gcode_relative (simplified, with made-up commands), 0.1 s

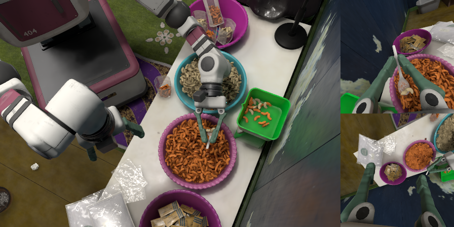R 526 54 520, 0 0 -100, 0 100 0, 100. L 562 270 319, 81 -48 -34, -54 -83 -12, 5. Camera 762 149 1119, -37 6 -93, 43 90 -11

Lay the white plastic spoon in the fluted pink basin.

T2 G91 G1 X1.5 Y-6.5 Z-8.4 A1.4 B3.6 C-0.3 S0.0
